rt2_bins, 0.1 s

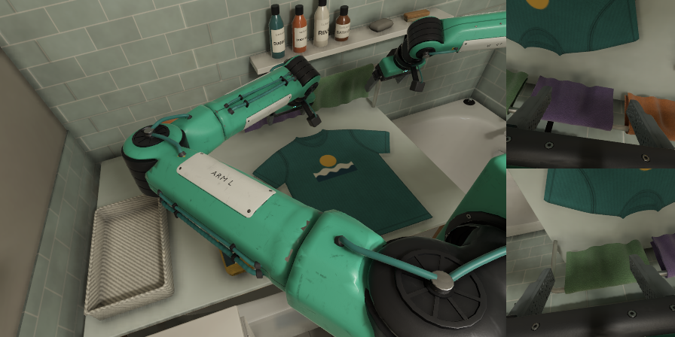R 692 -165 282, 50 -1 -87, 3 100 0, 94. L 686 157 272, 48 1 -88, -3 100 0, 94. Base. Camera 32 381 820, 66 -10 -74, -28 -95 -13

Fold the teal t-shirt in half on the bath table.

0 136 129 115 129 133 119 50 136 128 115 127 133 137 50 128 128 128
